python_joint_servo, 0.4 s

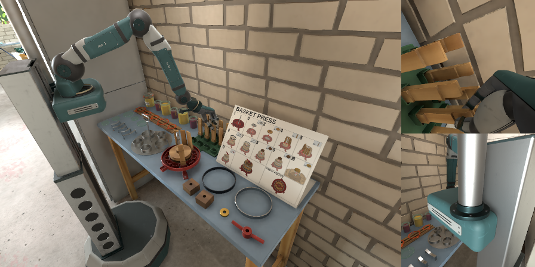R joints 18 61 103 -30 -43, 619 -195 943, 12 -47 -87, 97 25 0, 0, tips 15 36 124, 16 58 126, 6 44 73. Torso joints 848. Base. Camera 125 -1022 1535, 37 75 -55, 87 -49 -7
arm.servo_j([0.317, 1.065, 1.797, -0.520, -0.743])
arm.gripper.move(0.000)
arm.move_thumb(0.015, 0.036, 0.124)
arm.move_index(0.016, 0.058, 0.126)
arm.move_middle(0.006, 0.044, 0.073)
torso.move(0.848)
base.move(0.000, 0.000, 0.000)

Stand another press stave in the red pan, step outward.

arm.servo_j([0.321, 0.974, 1.838, -0.436, -0.776])
arm.move_thumb(0.015, 0.038, 0.123)
arm.move_index(0.016, 0.056, 0.125)
arm.move_middle(0.006, 0.044, 0.072)
